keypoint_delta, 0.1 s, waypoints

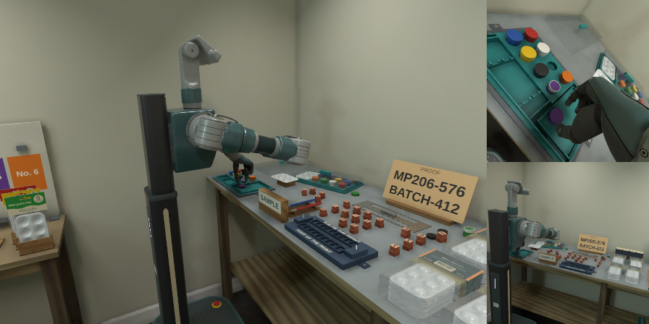R -23 437 1354, 0 100 0, 69 0 72, 22, tips 15 21 125, 15 73 126, 6 43 74, -10 40 66, -22 39 60. Base. Camera 488, -1 25 97, 100 4 0

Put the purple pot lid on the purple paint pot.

R500525500497500497503500503t500501500i500500500m500500500r500500500l500500499 B500500500
